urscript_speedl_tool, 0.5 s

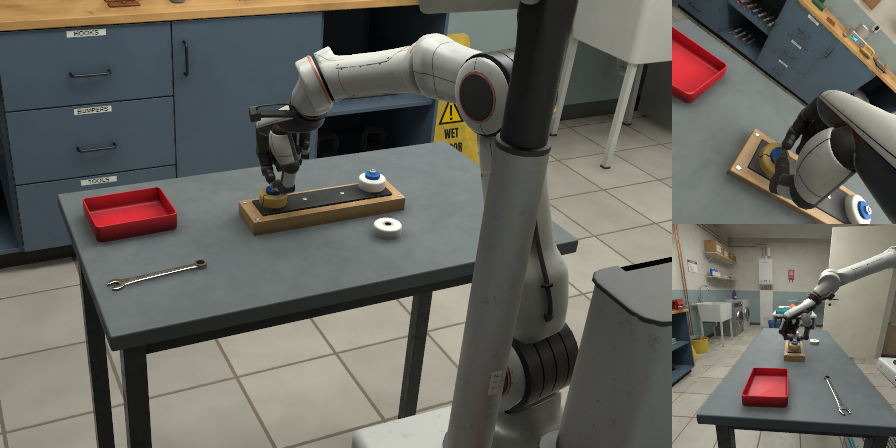R -71 719 1425, 0 100 -1, -43 1 90, 3, tips 24 49 155, 25 84 156, 9 61 104, -14 57 92, -30 56 84. Camera 791, 3 49 87, 100 -6 0

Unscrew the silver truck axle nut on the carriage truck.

speedl(in_tool([0.000, -0.003, 0.000, 0.01, 0.01, 1.21]), a=5)
rq_move(250)
set_thumb([0.000, 0.000, 0.000])
set_index([0.000, 0.000, 0.000])
set_middle([0.000, 0.001, 0.002])
set_ring([0.000, 0.000, 0.000])
set_little([0.000, 0.000, 0.000])
